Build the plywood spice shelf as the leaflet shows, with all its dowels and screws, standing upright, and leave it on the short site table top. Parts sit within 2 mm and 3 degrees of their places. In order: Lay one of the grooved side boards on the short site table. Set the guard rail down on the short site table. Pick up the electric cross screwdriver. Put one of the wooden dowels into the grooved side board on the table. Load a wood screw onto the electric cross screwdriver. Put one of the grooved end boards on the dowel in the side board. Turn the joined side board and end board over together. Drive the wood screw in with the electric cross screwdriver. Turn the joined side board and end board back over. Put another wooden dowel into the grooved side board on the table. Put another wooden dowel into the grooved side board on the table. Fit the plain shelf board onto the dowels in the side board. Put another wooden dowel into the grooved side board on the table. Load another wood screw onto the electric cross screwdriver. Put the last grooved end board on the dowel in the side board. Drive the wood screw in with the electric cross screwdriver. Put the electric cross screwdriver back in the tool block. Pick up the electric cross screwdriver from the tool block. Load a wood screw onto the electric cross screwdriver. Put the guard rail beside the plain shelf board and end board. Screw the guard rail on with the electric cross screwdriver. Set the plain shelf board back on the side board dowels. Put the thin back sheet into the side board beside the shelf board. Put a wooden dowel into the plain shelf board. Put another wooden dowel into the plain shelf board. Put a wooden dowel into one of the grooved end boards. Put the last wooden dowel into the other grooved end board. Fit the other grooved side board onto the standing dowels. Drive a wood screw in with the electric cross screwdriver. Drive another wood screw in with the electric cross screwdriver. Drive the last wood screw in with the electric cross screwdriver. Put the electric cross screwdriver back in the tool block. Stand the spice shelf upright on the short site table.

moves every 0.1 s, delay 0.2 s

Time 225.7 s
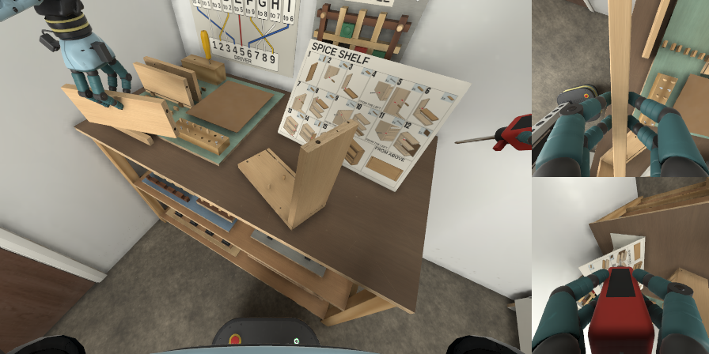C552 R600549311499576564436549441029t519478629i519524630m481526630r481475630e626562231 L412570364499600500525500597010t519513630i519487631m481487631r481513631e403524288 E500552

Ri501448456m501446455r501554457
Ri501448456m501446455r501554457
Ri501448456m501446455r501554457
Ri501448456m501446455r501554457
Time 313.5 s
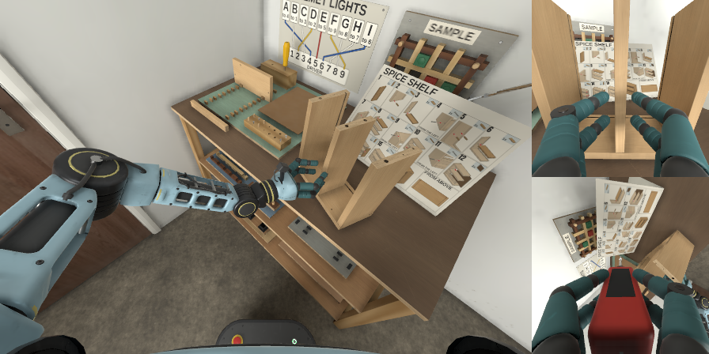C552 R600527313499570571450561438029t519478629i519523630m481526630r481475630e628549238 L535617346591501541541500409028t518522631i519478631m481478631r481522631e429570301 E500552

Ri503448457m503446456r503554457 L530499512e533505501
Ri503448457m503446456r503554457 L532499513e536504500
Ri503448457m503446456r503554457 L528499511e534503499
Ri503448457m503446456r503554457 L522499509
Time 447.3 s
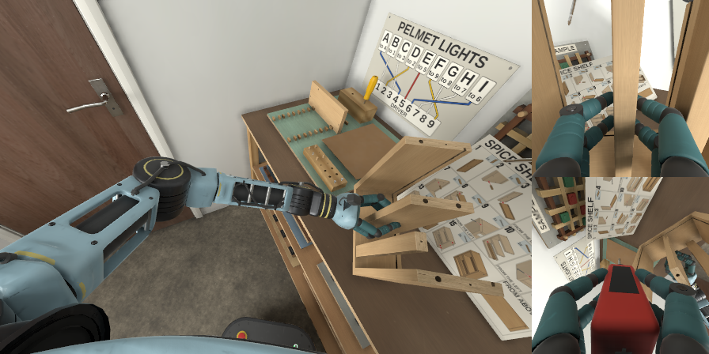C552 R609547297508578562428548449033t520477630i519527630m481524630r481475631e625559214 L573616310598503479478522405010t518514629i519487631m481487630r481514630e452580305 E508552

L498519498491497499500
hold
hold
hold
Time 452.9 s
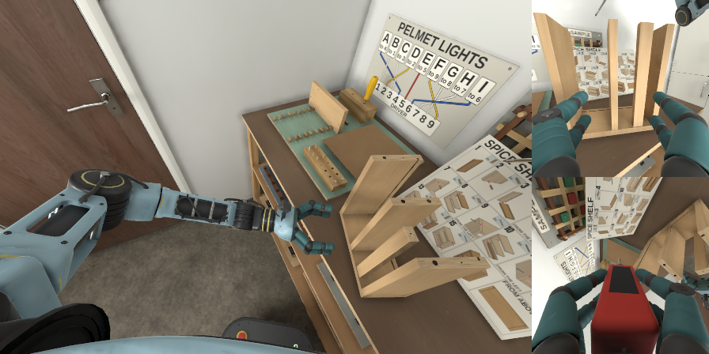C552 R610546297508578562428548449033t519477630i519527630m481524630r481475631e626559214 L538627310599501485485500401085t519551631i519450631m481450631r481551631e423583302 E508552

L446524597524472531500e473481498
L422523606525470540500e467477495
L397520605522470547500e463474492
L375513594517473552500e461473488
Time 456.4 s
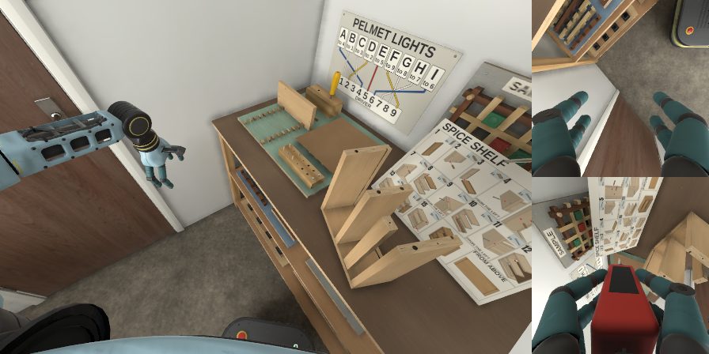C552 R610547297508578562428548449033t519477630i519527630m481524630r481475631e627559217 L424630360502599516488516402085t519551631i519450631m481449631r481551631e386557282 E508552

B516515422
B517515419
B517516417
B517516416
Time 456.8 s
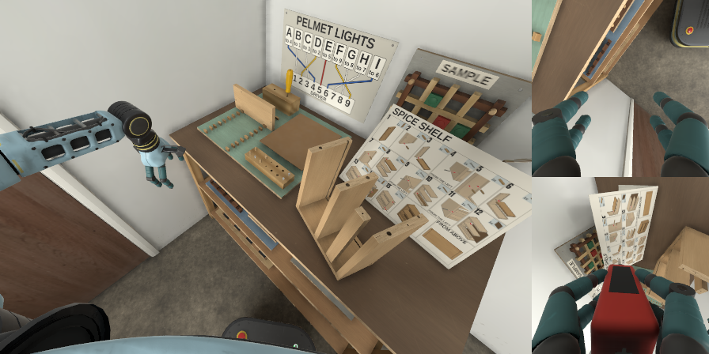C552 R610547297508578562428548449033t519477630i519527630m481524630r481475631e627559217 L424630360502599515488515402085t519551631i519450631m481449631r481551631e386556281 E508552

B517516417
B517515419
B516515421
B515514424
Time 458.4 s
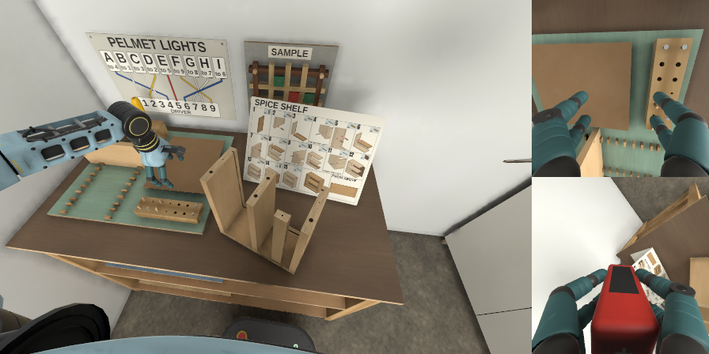C552 R610547297508578562428548449033t519477630i519527630m481524630r481475631e626559214 L424630359502599515488516402085t519551631i519450631m481449631r481551631e388556285 E508552

L499514507
L499528515
L499538519
Rt500538478i499445457m499448459r499555455 L499538517501499500500
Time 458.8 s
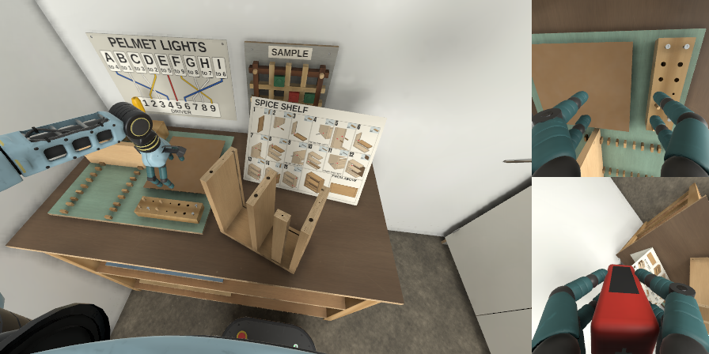C552 R610547297508578562428548450033t519477630i519527630m481524630r481475631e626559215 L424632361502599515488515402085t519551631i519450631m481449631r481551631e388557286 E508552

L499535511
L499529504
L499519500
hold
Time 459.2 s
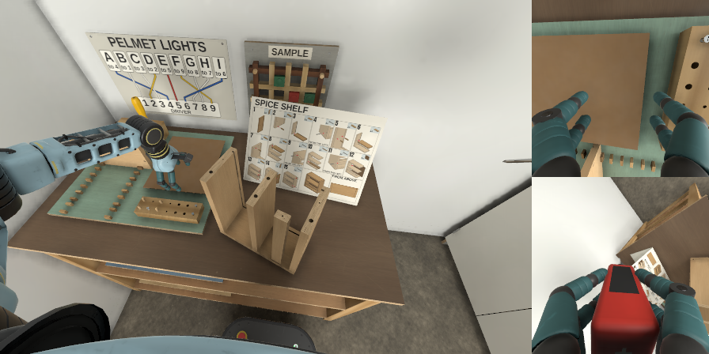C552 R610547297508578562428548449033t520477630i519527630m481524630r481475631e626559214 L424645366502599515489515402085t519551631i519450631m481449631r481551631e394562291 E508552

hold
L499500499
hold
L499500499
L497504499
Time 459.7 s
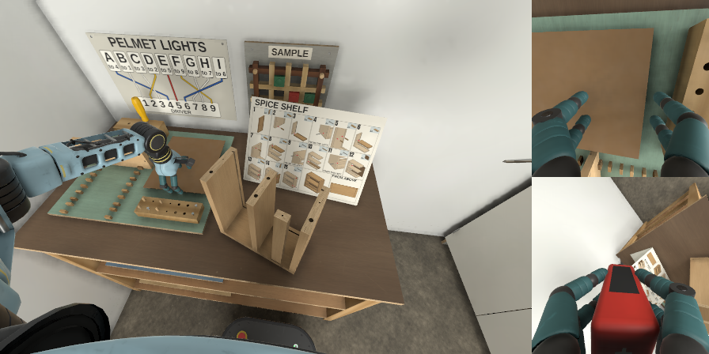C552 R610547297508578562428548449033t520477630i519527630m481524630r481475631e626559214 L424649366502599516489516402085t519551631i519450631m481449631r481551631e395564293 E508552

L495508500
L495512500
L496513501
L498509503
L499505506
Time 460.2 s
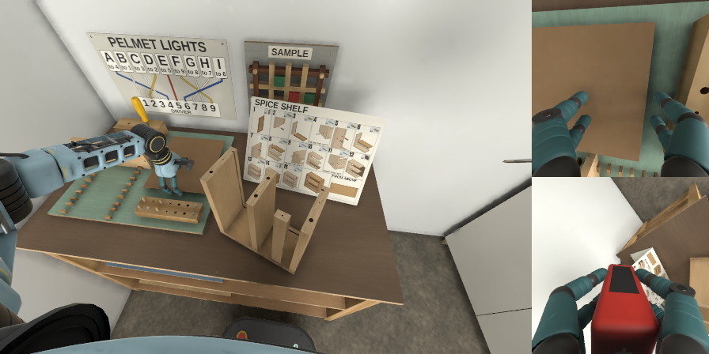C552 R610547297508578562428548449033t520477630i519527630m481524630r481475631e626559214 L422651367502599516489516402085t519551631i519450631m481449631r481551631e396565293 E508552

L500501508501501500500
L501499510502500500500
L501498508503500499500t500490501i500513501m500514501r500486501
L501498505505500499500t500476499i500534497m500535497r500465497
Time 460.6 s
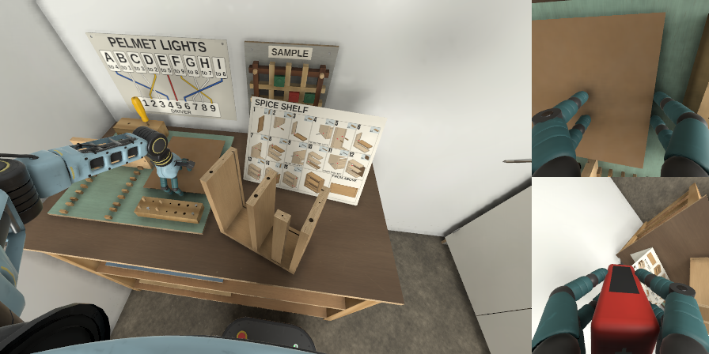C552 R610547297508578562428548449033t520477630i519527630m481524630r481475631e626559214 L422654369502599516489516402085t519551631i519450631m481449631r481551631e398567294 E508552

L500498503506500499500t500461493i500556484m500556484r500443484
L500498502507500499500t500461488i500557474m500556474r500442474
L500498501508500499500t500514501i500480501m500479501r500521501e494495497
L500498500507500499500r500538508
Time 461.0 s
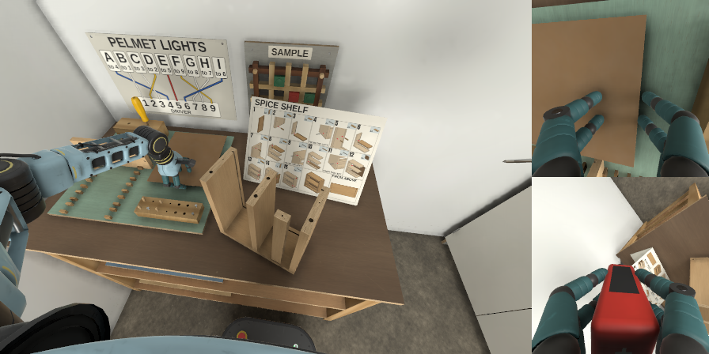C552 R610547297508578562428548449033t520477630i519527630m481524630r481475631e626559214 L423653371503598520488521403035t519529630i519477630m481478630r481523630e398567294 E508552

Lr500536507
Lr500521501
Lr500507500
hold
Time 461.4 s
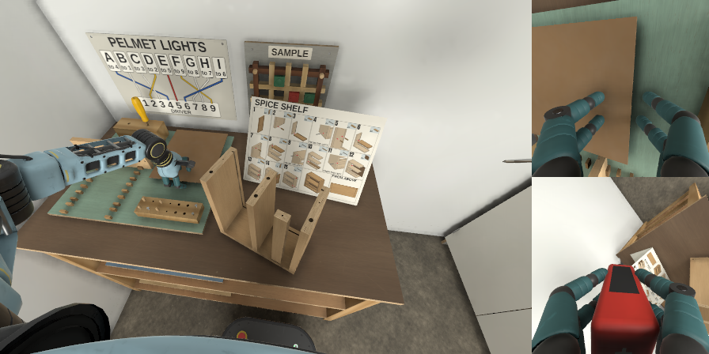C552 R610547297508578562428548449033t520477630i519527630m481524630r481475631e626559214 L423653372503596528489528405049t519537631i519471631m481469631r481530631e396566293 E508552

Lm500499500
L500499500501500500500t500498500i500502500m500502500r500498500
L500499500503500500500t500496500i500508500m500508500r500493500
L500499500506500499500t500499500i500501500m500502500r500499500
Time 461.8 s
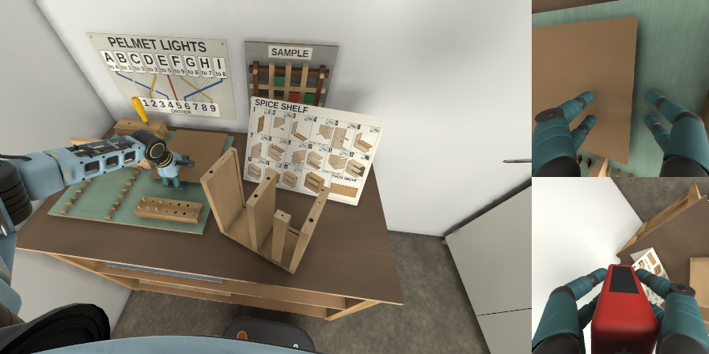C552 R610547297508578562428548449033t520477630i519527630m481524630r481475631e626559214 L423653372504596528489529405069t519543631i519458631m481458631r481542631e395566292 E508552

L500499500508500499500t500497500i500505500m500505500r500495500
L500498500509500499500t500484498i500523496m500523496r500477496
L500498500510500499500t500495500i500504500m500504500r500496500
L500499499510500498500t500495499i500508499m500508499r500492499
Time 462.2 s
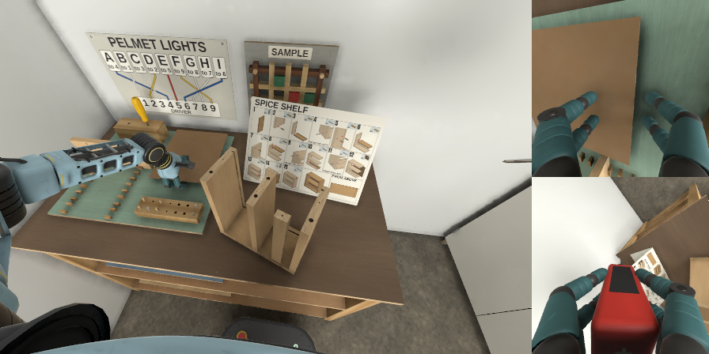C552 R610547297508578562428548449033t520477630i519527630m481524630r481475631e626559214 L423652373504594535489535407061t519539631i519462631m481462631r481538631e394566291 E508552

L500499499510500498500t500501500i500494501m500494501r500505501
L500499499510500498500t500498500i500499501m500499501r500500501
L499499499511500499500t500497500i500504500m500504500r500496500
L500500498511500499500t500492499i500513498m500513498r500487498
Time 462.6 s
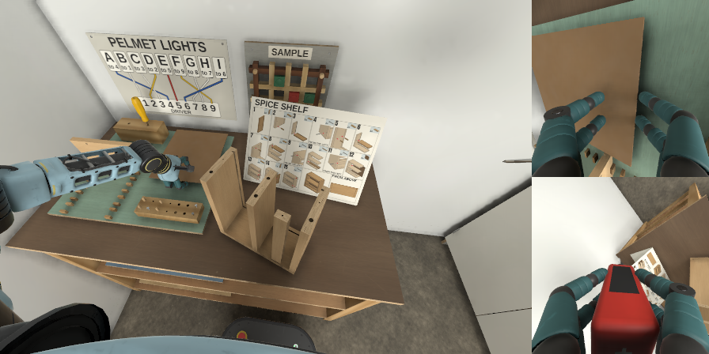C552 R610547297508578562428548449033t520477630i519527630m481524630r481475631e626559214 L423652373505589545490546412045t519532631i519471631m481471630r481530631e391566288 E508552

L500501498511500499500t500496499i500509498m500509498r500491498
L500501498511501498500t500495499i500508498m500508498r500491498
L500502498511501498500t500496500i500506499m500505499r500493499
L500502497511500498500m500504500
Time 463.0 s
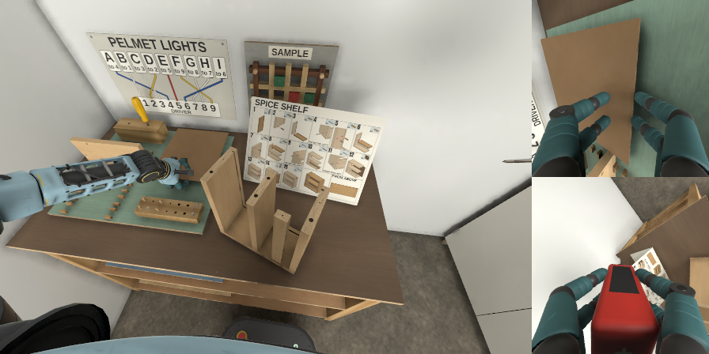C552 R610547297508578562428548449033t520477630i519527630m481524630r481475631e626559214 L423652373506582556490557418030t519526630i519479629m481479629r481522630e389566285 E508552

L501501497509500498500t500496500m500504500
Lt500501501i500493502m500494502r500507502
Lr500509502
Lm500493502r500508502
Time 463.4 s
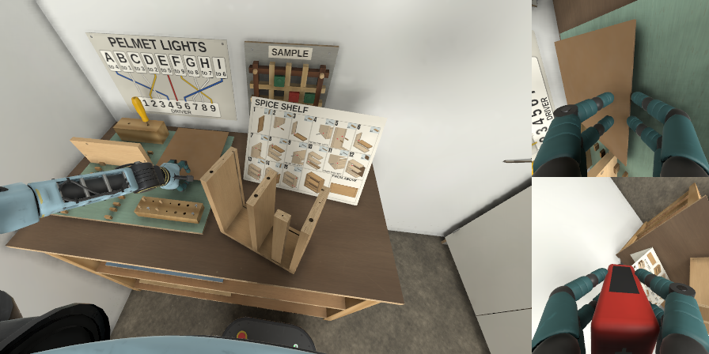C552 R610547297508578562428548449033t520477630i519527630m481524630r481475631e626559214 L423653373508576565491565425022t519522630i519484629m481483629r481517629e387569282 E508552

Lr500503501
hold
L499500500
L500501501500501501500
L501502503
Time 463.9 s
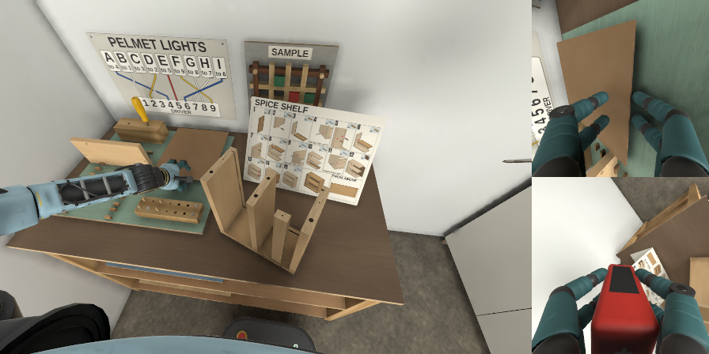C552 R610547297508578562428548449033t520477630i519527630m481524630r481475631e626559214 L423653373508574566492567426031t519524631i519477631m481477631r481525631e387569281 E508552

L501502504
L501501505
L502500506
L502499506
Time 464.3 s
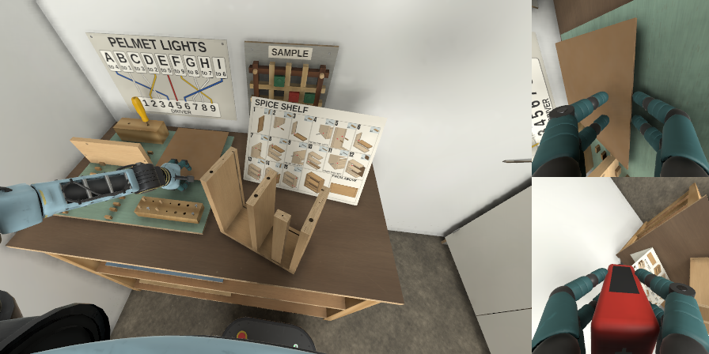C552 R610547297508578562428548449033t520477630i519527630m481524630r481475631e626559214 L424653374508575566490567426031t519524631i519476631m481476631r481524631e388569282 E508552

L501499507
L501498506
L501498506
L501497505
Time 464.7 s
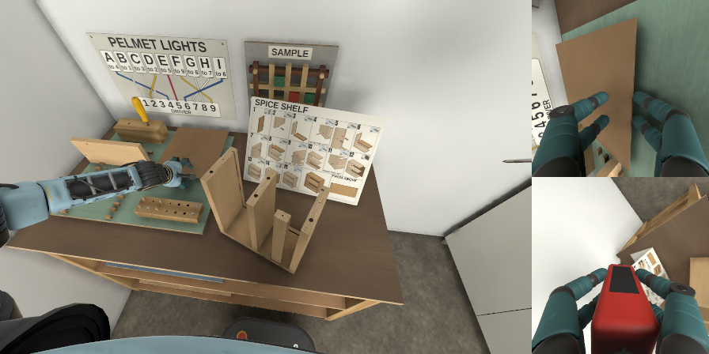C552 R610547297508578562428548449033t520477630i519527630m481524630r481475631e626559214 L424653376508575566490567426031t519524631i519476631m481476631r481525631e389570284 E508552

L500496505
L500495505
L500494504
L500494504e502495505
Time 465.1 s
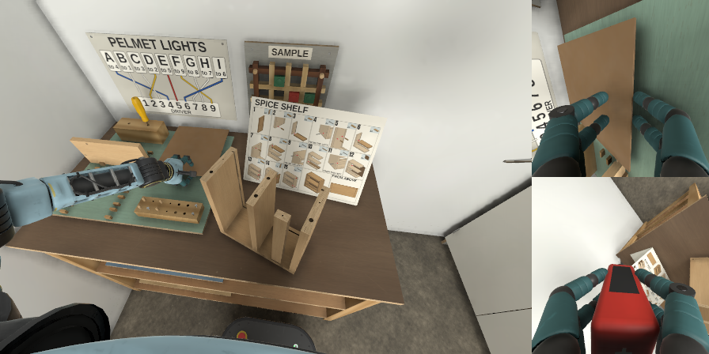C552 R610547297508578562428548449033t520477630i519527630m481524630r481475631e626559214 L425652379508574566490567426031t519524631i519476631m481476631r481525631e390570285 E508552

L500495504
L500495505
L501495504
L501495505
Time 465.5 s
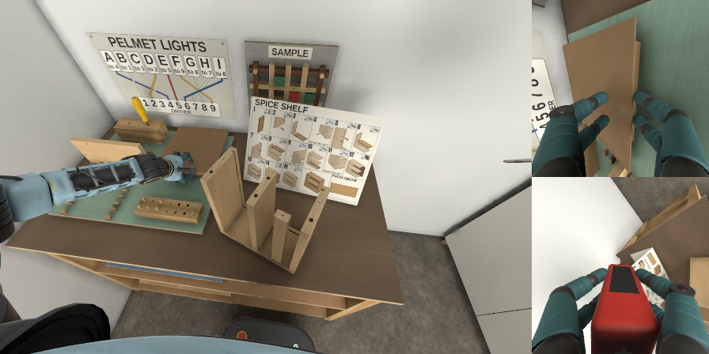C552 R610546297508578562428548449033t520477630i519527630m481524630r481475631e626559214 L425651381508575566490567426031t519524631i519476631m481476631r481525631e391569286 E508552

L501497505
L500497506
L500498506
L500498506
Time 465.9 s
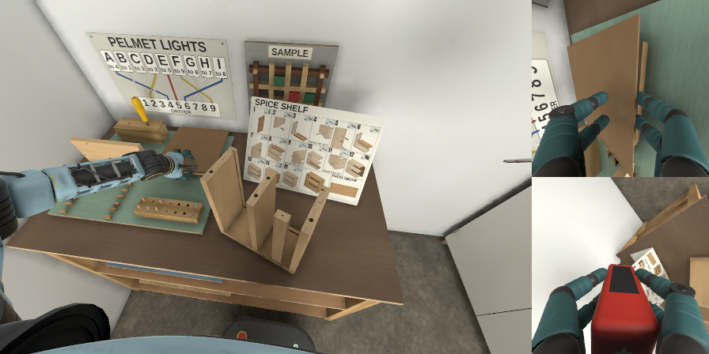C552 R610546297508578562428548449033t520477630i519527630m481524630r481475631e626559214 L425649383508574566490567426031t519524631i519476631m481476631r481525631e392568287 E508552

L501498506
L501498506
L501499506501500500500
L501499506
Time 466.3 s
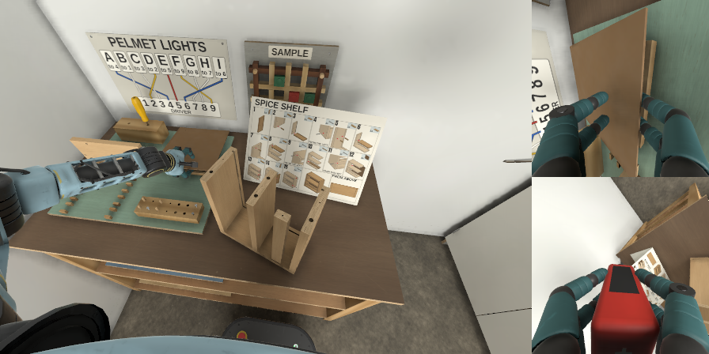C552 R610546297508578562428548449033t520477630i519527630m481524630r481475631e626559214 L426649385508574566490567426031t519524631i519476631m481476631r481525631e393568289 E508552

L501499506r500499499
L502499505502500500500
L503499503505500499500
L505499501507500499500
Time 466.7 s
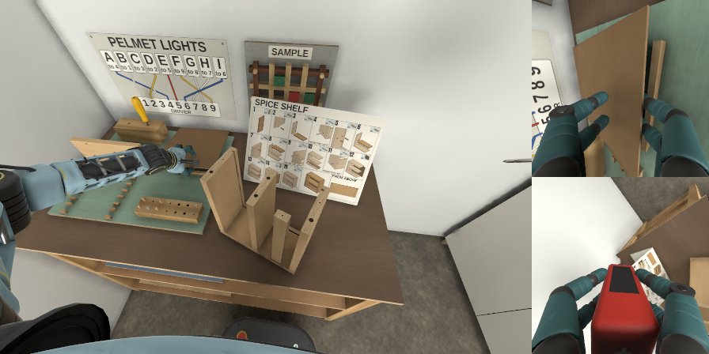C552 R610546297508578562428548449033t520477630i519527630m481524630r481475631e626559214 L426649388508574567490567427031t519524631i519476631m481476631r481524631e394569290 E508552

L506499500508500499500
L506499500508500499500
L506499500508500499500
L506499500508500499500
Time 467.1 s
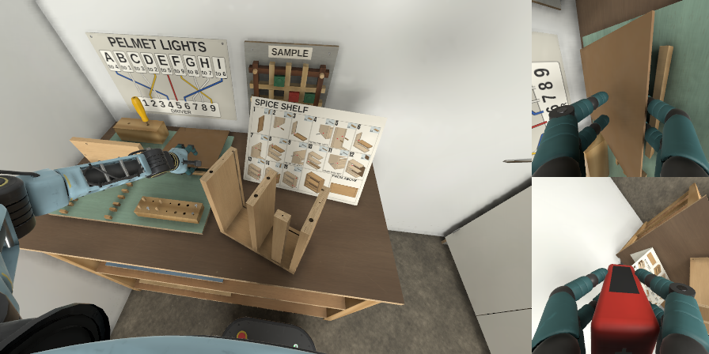C552 R610546297508578562428548449033t520477630i519527630m481524630r481475631e626559214 L428649389509569572491573432031t519524631i519476631m481476631r481524631e395571290 E508552

L506499500508500499500
L506499501508500499500
L507498501508500498500
L507498501508500498500
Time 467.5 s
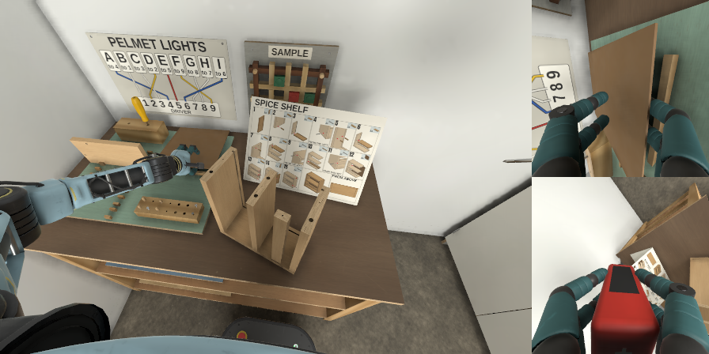C552 R610546297508578562428548449033t520477630i519527630m481524630r481475631e626559214 L430648389510562578492579439032t519524631i519476631m481476631r481524631e395575287 E508552

L507499500508500499500
L506499500508500499500
L504499500507500499500
hold
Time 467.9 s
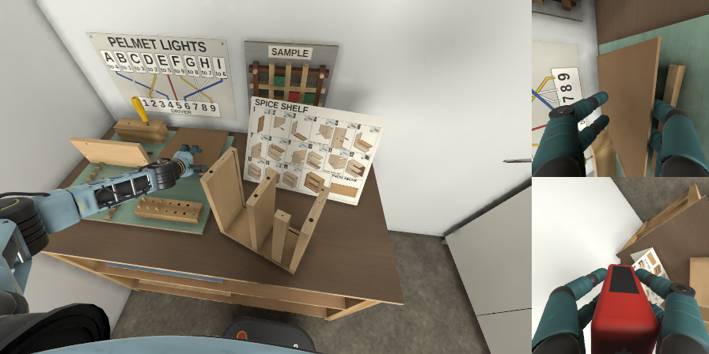C552 R610546297508578562428548449033t520477630i519527630m481524630r481475631e626559214 L433648390511554583493584446032t519524631i519476631m481476631r481524631e395580285 E508552

hold
hold
hold
hold
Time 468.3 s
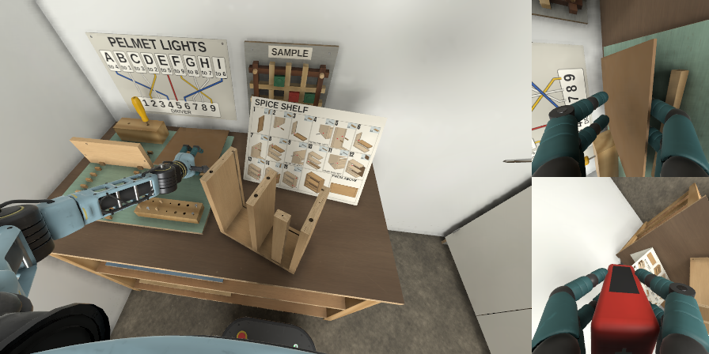C552 R610546297508578562428548449033t520477630i519527630m481524630r481475631e626559214 L434648390511550586493587450032t519524631i519476631m481476631r481524631e396583284 E508552

hold
hold
hold
hold
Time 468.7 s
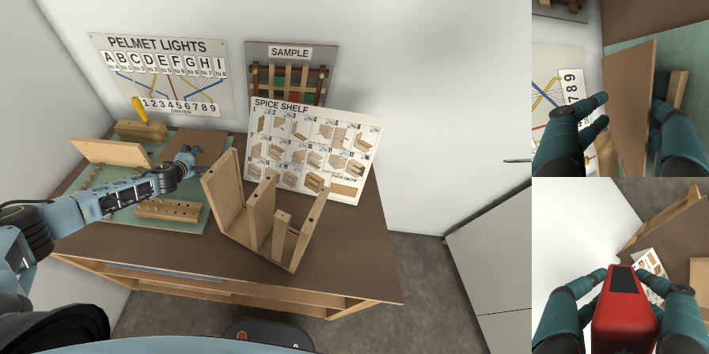C552 R610546297508578562428548449033t520477630i519527630m481524630r481475631e626559214 L434648390511550586493587450032t519524631i519476631m481476631r481524631e396583284 E508552

hold
hold
hold
hold
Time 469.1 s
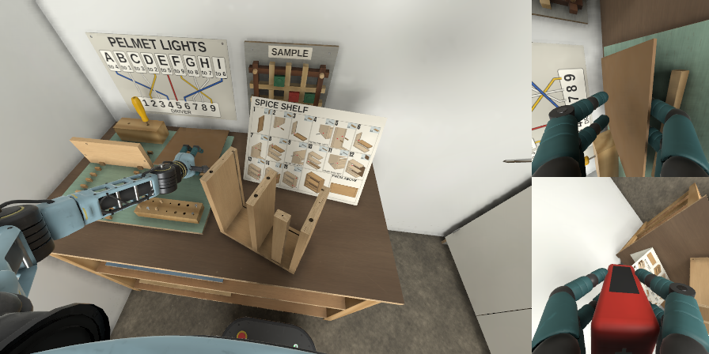C552 R610546297508578562428548449033t520477630i519527630m481524630r481475631e626559214 L434648390511550586493587450032t519524631i519476631m481476631r481524631e396583284 E508552

hold
hold
hold
hold
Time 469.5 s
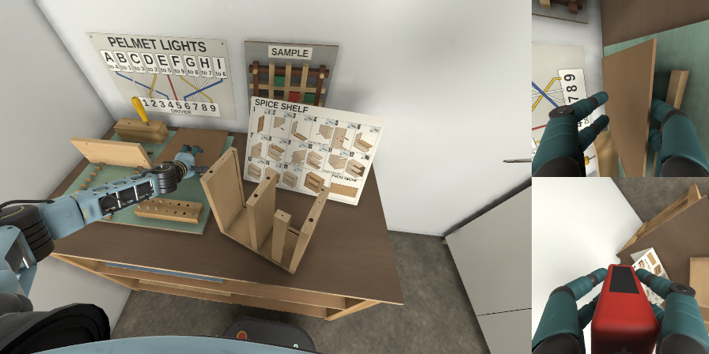C552 R610546297508578562428548449033t520477630i519527630m481524630r481475631e626559214 L434648390511550586493587450032t519524631i519476631m481476631r481524631e396583284 E508552

hold
hold
hold
hold
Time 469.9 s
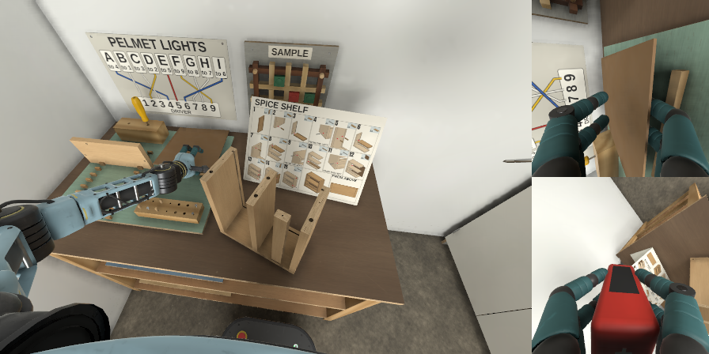C552 R610546297508578562428548449033t520477630i519527630m481524630r481475631e626559214 L434648390511550586493587450032t519524631i519476631m481476631r481524631e396583284 E508552

hold
hold
hold
hold
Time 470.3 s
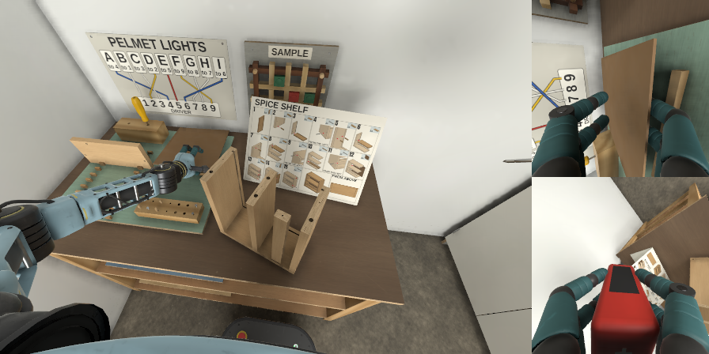C552 R610546297508578562428548449033t520477630i519527630m481524630r481475631e626559214 L434648390511550586493587450032t519524631i519476631m481476631r481524631e396583284 E508552

hold
hold
hold
hold
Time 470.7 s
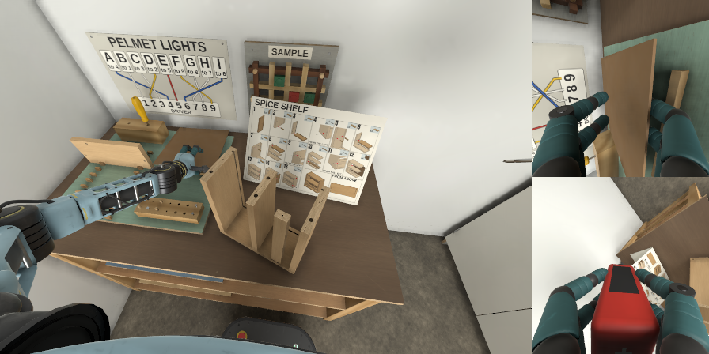C552 R610546297508578562428548449033t520477630i519527630m481524630r481475631e626559214 L434648390511550586493587450032t519524631i519476631m481476631r481524631e396583284 E508552

hold
hold
hold
hold
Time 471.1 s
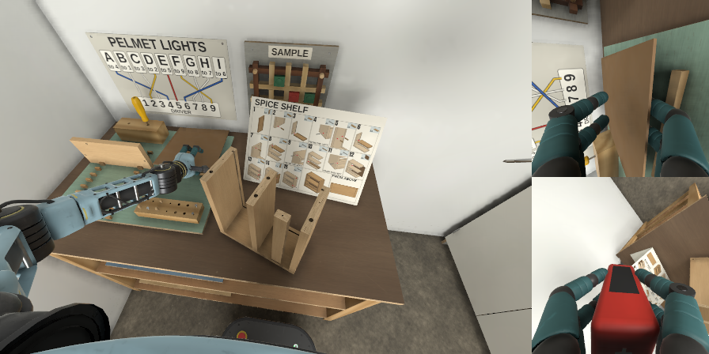C552 R610546297508578562428548449033t520477630i519527630m481524630r481475631e626559214 L434648390511550586493587450032t519524631i519476631m481476631r481524631e396583284 E508552

hold
hold
hold
hold
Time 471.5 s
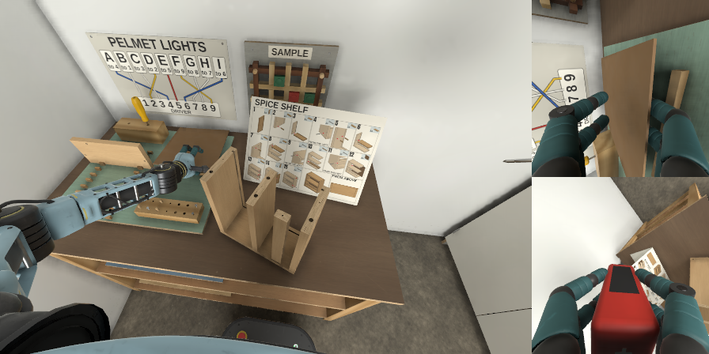C552 R610546297508578562428548449033t520477630i519527630m481524630r481475631e626559214 L434648390511550586493587450032t519524631i519476631m481476631r481524631e396583284 E508552

hold
hold
hold
hold
